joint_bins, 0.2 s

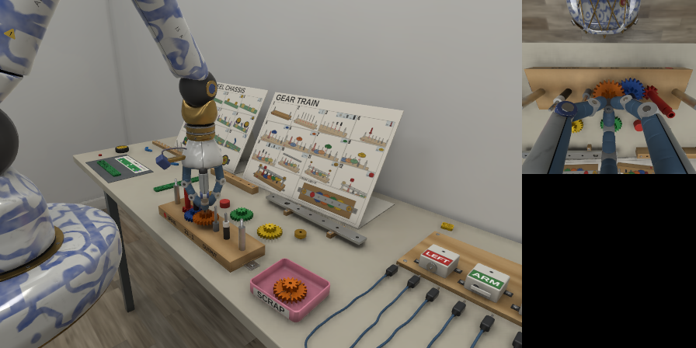R joints 9 25 15 125 -12 32 -44, 425 29 80, 0 0 -100, 51 86 0, 9, tips 0 -13 145, 10 6 146, -11 7 146. Torso joints 536. Base. Camera 65 -557 415, 62 69 -37, 74 -67 1

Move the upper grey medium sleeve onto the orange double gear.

127 130 127 128 127 126 129 0 128 128 128 128 128 128 128 128 128 128 128 128 128
